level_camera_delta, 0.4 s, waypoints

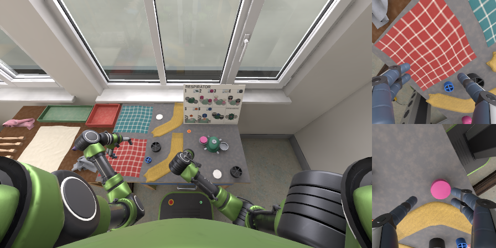R 7 804 231, 0 100 1, -48 1 -88, 66, tips 0 -42 145, 12 41 147, -12 41 147. L -379 749 301, 0 100 0, 71 0 71, 93, tips 0 56 145, 12 -54 146, -12 -54 146. Base. Head 0 57. Camera 1633, 0 84 54, 100 0 0

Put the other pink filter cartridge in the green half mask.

R492540486499500500501t500500500i500500500m500500500 L500500500500500500501t500500500i500500500m500500500 B500500500
